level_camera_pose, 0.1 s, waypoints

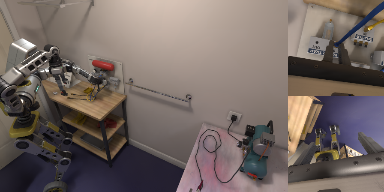R -508 527 897, 0 100 0, 28 0 -96, 110. L -364 847 1442, 39 59 71, -87 -1 49, 14. Base. Camera 1784, -1 57 82, 100 1 0
R373632474500600500528500404110 L409712610539559571413499549014 B500500500

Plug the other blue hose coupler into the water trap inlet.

L410712612539559570413500549000
